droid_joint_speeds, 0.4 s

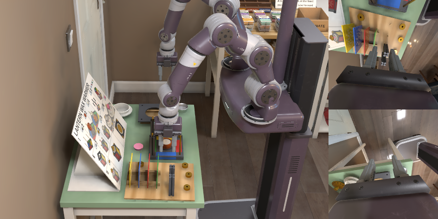R joints 29 25 25 112 0 18 -114, 346 -347 104, 0 0 -100, -100 9 0, 48. L joints 10 17 26 107 1 30 73, 402 245 157, 0 -1 -100, -99 11 0, 34. Torso joints 752. Base. Camera 552 1551 1213, -9 -82 -56, -100 9 1

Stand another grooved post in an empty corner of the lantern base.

[0.00, 0.00, 0.00, 0.00, 0.00, 0.00, 0.00, 0.49, 0.24, 0.08, 0.06, -0.02, -0.01, -0.11, -0.26, 0.63, 0.000, 0.000, 0.000, 0.000]
